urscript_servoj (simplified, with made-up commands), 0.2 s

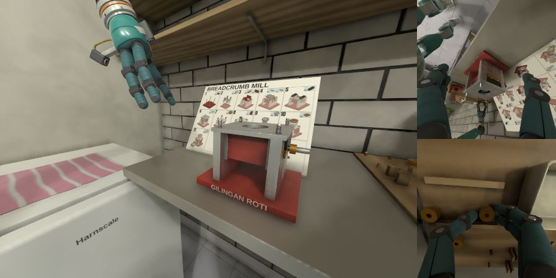R joints 62 112 -92 69 -55 66 11, 250 -730 30, -2 1 -100, -67 74 2, 30, tips 0 -25 145, 12 23 146, -12 22 146. L joints 106 33 -71 63 -61 85 34, 515 -44 196, -14 -40 -91, 94 -34 0, 126, tips 0 75 146, 12 -74 146, -12 -74 147. Torso joints 480. Base. Head -20 14. Camera 196 -32 185, 91 -33 -24, -34 -94 0
right: servoj([1.0900, 1.9479, -1.6073, 1.2106, -0.9650, 1.1598, 0.1992])
right: rq_move(194)
right: set_thumb([0.000, -0.025, 0.145])
right: set_index([0.012, 0.023, 0.146])
right: set_middle([-0.012, 0.022, 0.146])
left: servoj([1.8534, 0.5787, -1.2440, 1.0932, -1.0699, 1.4784, 0.5912])
left: rq_move(0)
left: set_thumb([0.000, 0.075, 0.146])
left: set_index([0.012, -0.074, 0.146])
left: set_middle([-0.012, -0.074, 0.147])
set_torso([0.480])
set_base([0.000, 0.000, 0.0000])
set_head([-0.3485, 0.2447])

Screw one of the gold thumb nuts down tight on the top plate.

right: rq_move(209)
right: set_thumb([0.000, -0.021, 0.145])
right: set_index([0.012, 0.019, 0.146])
right: set_middle([-0.012, 0.018, 0.146])
left: set_middle([-0.012, -0.074, 0.146])
set_base([0.000, 0.000, -0.0001])
